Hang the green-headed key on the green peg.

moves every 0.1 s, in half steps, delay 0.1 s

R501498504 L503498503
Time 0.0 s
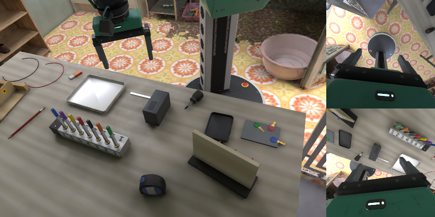C548 R465595378500600499401500484110e422532461 L595589442499600500401499484110e684556437

hold
R499496504
R493496506498502499500 L501500502
R486498510495506497500
R481498513495508497500e487510520
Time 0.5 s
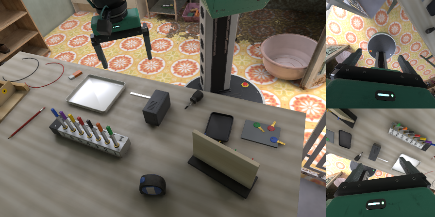C548 R463595378501600498401500486110e420534463 L595589442499600500401499484110e684556437

R477500515495508497500e485510523
R476500517495508495500e480518526
R476504519494508493500e475528532
R477508521494508491500e475534532
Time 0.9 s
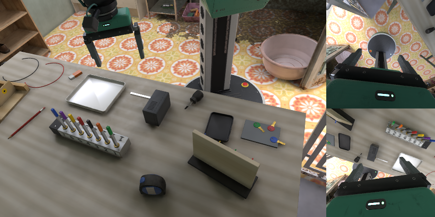C548 R457596381505600493400504492110e415539470 L595589442499600500401499484110e684556437

R479510520494510491500e473540532
R484512519493510489500e473544532
R493518519493508489500
R500522516492506488500
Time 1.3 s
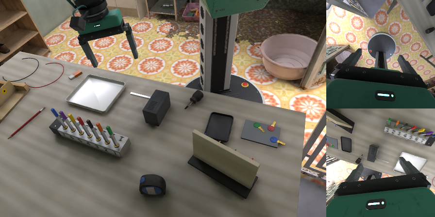C548 R453599385512598487401512499110e409549477 L594589442499600500401499484110e684556437

R509522512492504488500
R519522509492502488500e482564509
R531522506492500486500e484568502
R540520502492498486500e488572493
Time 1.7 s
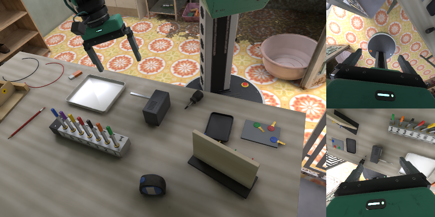C548 R457605387522596481403523500110e405564480 L595589442499600500401499484110e684556437

R547516498492496486500e492570486
R555514495492496488500e496570476
R562508493491494488500e500564469
R565504495491492488500e503558464
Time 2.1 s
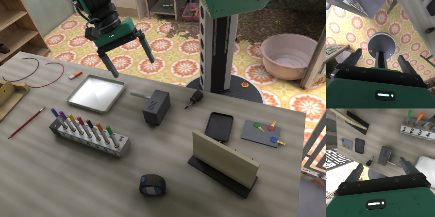C548 R468608385532592476405532495110e404577476 L595589442499600500401499484110e684556437

R567498494491490490500e506554461 Le498502499
R567494494492490492500e509548458
R571490495490488492500e512538453
R565492497492488494500e513532457
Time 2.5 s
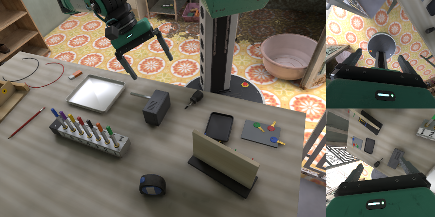C548 R482608383540588473408537485110e406587468 L594589442499600500401500484110e684556437

R555488497493490496500e512524461
R548488500493492496500e512518468
R542488501493494498500e509514473
R534490501495494497500e512510474
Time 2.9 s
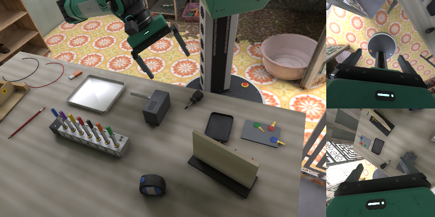C548 R493606382544585471411539478110e408590461 L595589442499600500401500484110e684556437

R525492501e507508481
R515494502498498499500
hold
hold
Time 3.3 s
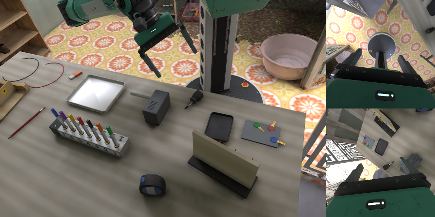C548 R496605382546584471412539475110e409591459 L595589442499600500401500484110e684556437

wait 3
R503496503
R504496505
hold
hold
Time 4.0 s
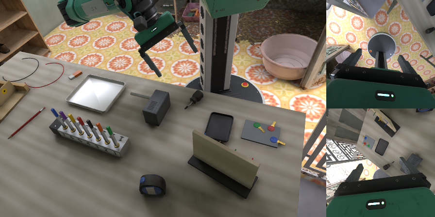C548 R496604383546584471412539475110e409591459 L595589442499600500401499484110e684556437

R516504498502498506480
R535512491503496510460
R561524479506494515500
R581534472507492519477
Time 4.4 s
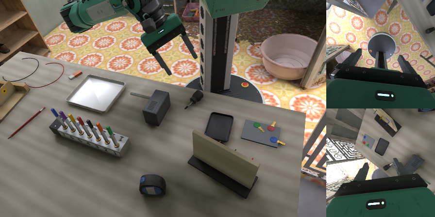C548 R503608380541588474410534474070e415597447 L594589442500600500401500484110e684556437

R599544467508490523500
R605548465509490525480
R607550465509490525500e611520391
R607554465508490523484
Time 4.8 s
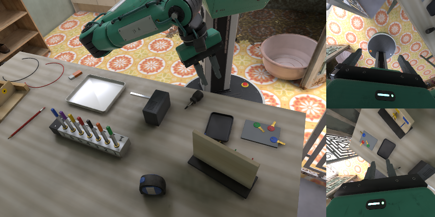C548 R526619372526595484407520469031e438605422 L595589442500600500401500484110e684556437

R603558466510490522500
R601562466510490522500
R595568468510490520500
R588576472510490520500
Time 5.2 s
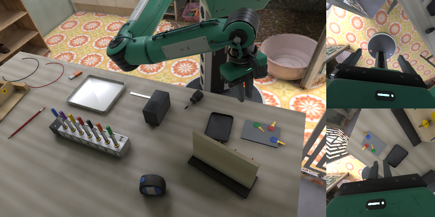C548 R548633364511599493407508463015e463608406 L595589442499600500401500484110e684556437

R567578480509492518500
R548576485508494514500
R525560491504496507500
R510542497501498502500
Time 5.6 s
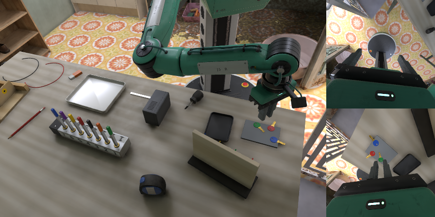C548 R559648360500600500409500458015e479612402 L595589442499600500401499484110e684556437

R500520500
R499506502500500500500
hold
hold
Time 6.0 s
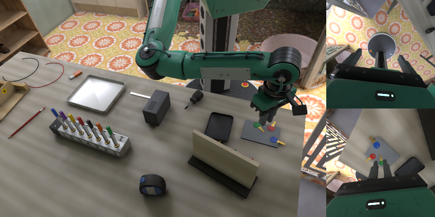C548 R559651360500600500409500458015e479614402 L595589442499600500401499484110e684556437

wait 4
R498500501
R496500501
hold
hold
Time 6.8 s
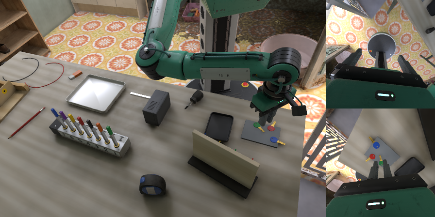C548 R559652359500600500409500458015e479614403 L595589442499600500401499484110e684556437

hold
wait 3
R500512500
R501528498
R502540499500502500500
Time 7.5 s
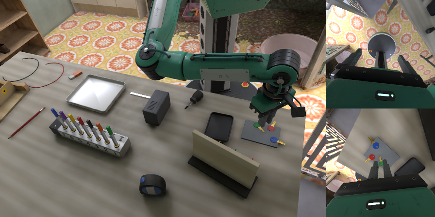C548 R559655359500600500409500458015e479615403 L595589442499600500401499484110e684556437

R502540499e501512504
R501530502
R499520502
R499512502
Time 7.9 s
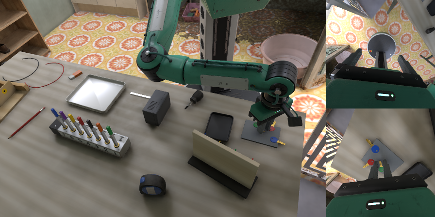C548 R559662359500600500409500459015e479617404 L595589442499600500401499484110e684556437

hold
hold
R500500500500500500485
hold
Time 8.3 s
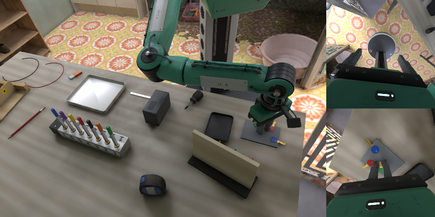C548 R559663359500600500409500459006e479618404 L595589442499600500401499484110e684556437

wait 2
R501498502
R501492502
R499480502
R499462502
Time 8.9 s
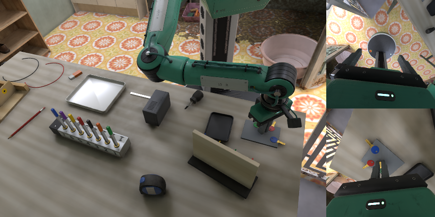C548 R559661359500600500409500459005e479617404 L595589442499600500401499484110e684556437

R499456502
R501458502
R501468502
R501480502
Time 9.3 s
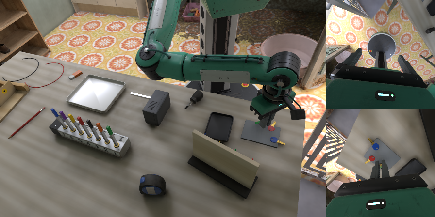C548 R559653359500600500409500459005e479614402 L595589442499600500401499484110e684556437

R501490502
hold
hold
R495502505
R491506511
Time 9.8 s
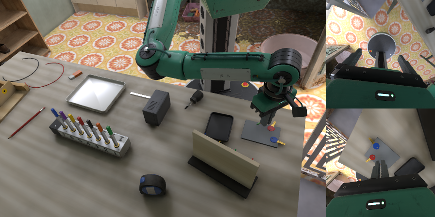C548 R559652359500600500409500459005e479614402 L595589442499600500401499484110e684556437

R491510511
R495512505
R501512498
R504512493
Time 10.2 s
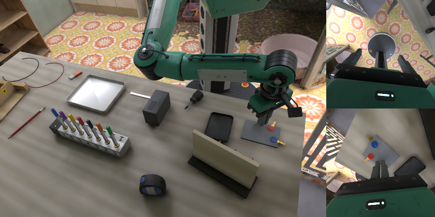C548 R558654360500600500409500459005e478615403 L595589442499600500401499484110e684556437

R506512490
R507516488
R505520488
R504520491
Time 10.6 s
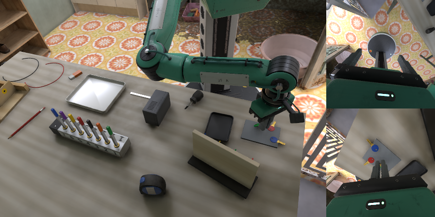C548 R559658357499600501409500459005e480616403 L595589442499600500401499484110e684556437

R502518493
R503516495
R502512499
R500506500498500499510
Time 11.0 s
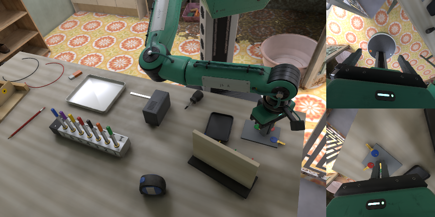C548 R560662356499600501409500459005e481617403 L595589442499600500401499484110e684556437

R501502502
R501500502
hold
hold
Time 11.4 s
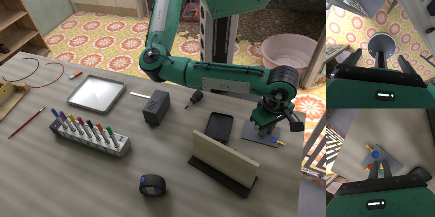C548 R560663355500600500409500459015e481618403 L595589442499600500401499484110e684556437

R498500507
R496500509
R496500509
hold
hold
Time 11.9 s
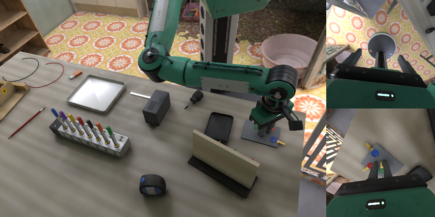C548 R560663357500600499409500459015e480618404 L595589442499600500401499484110e684556437

hold
R499500502500500500484
hold
hold
hold
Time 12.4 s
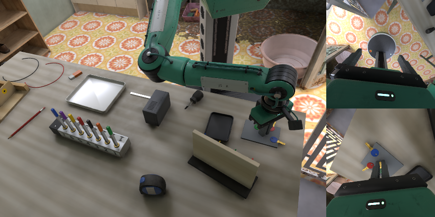C548 R559663357500600499409500459005e480618404 L595589442499600500401499484110e684556437

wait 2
R499496502
R499488502
R500476500
R500466500
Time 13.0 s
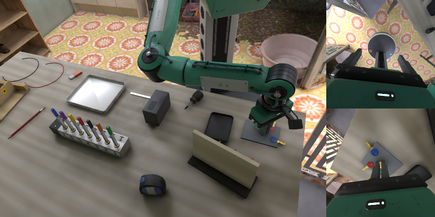C548 R559660357500600499409500459005e480617403 L595589442499600500401499484110e684556437

R501460502e504476491
R499460502
R499466502
R501480502
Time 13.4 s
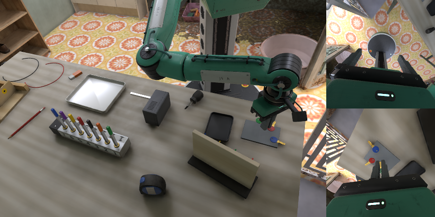C548 R559653357500600499409500459005e479613402 L595589442499600500401499484110e684556437

R500488500
hold
hold
hold
R501492504495490505500
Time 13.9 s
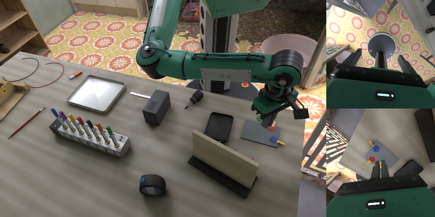C548 R559651357500600500409500459005e480612402 L595589442499600500401499484110e684556437

R502484501489476511500
R501476496482458519500
R498472492476442527500
R492472486475434536500
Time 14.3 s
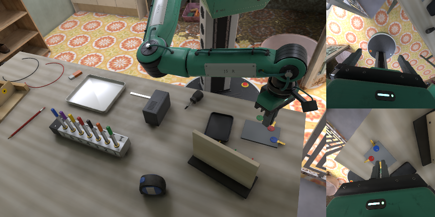C548 R560648356490599488422485439005e481607400 L595589442499600500401499484110e684556437

R487478481475430544500
R480484479479430551500
R475490478482432557500e508448490
R470494475485436560500
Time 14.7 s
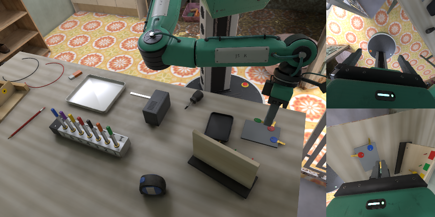C548 R556644351470587461473454416005e483596397 L595589442499600500401499484110e684556437

R464498475489440565500
R459502472492444571500
R457502470495450574500
R452502468498456575500e517462495
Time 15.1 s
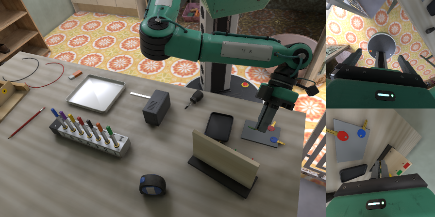C548 R548644345453563438537450421005e486588396 L595589442499600500401499484110e684556437

R452502468500462577500e521462494
R452502469502470574500
R457500472503478564500
R468498480502486547500
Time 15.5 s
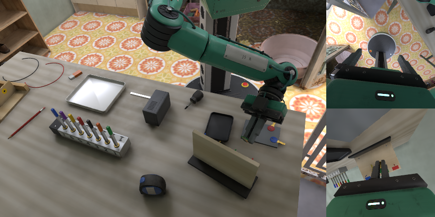C548 R538645338444534425576484436005e490581395 L595589442499600500401499484110e684556437

R478500489502492531500
R488500493500496515500
R493500496
hold
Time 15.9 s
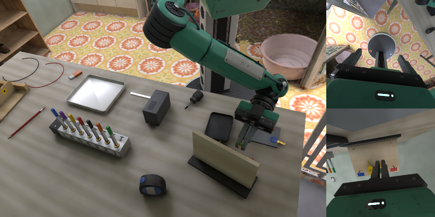C548 R534645334442523422581500441005e491580395 L595589442499600500401499484110e684556437

R498498501
hold
hold
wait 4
R498498499
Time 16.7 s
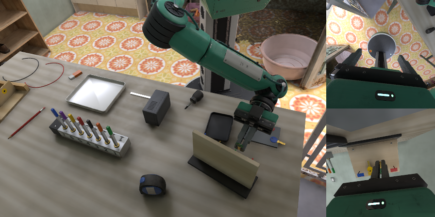C548 R534645334442524422581500441005e491580395 L595589442499600500401499484110e684556437

R495496495
R494494493
R494494493
R493494496
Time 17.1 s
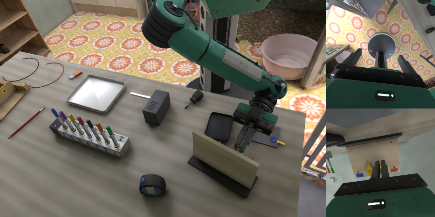C548 R533645333442524422580500441005e490580395 L595589442499600500401499484110e684556437

R493496496
R492498494
R492498494
R492498494
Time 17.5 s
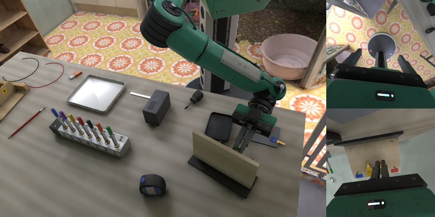C548 R531645331442524422580500441005e489579395 L595589442499600500401499484110e684556437

R494500493
R494500493
R495500495
R493498496
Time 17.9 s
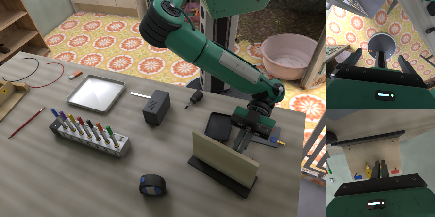C548 R530645329442524422580500441005e488580395 L595589442499600500401499484110e684556437

R493498496
R495498495
hold
hold
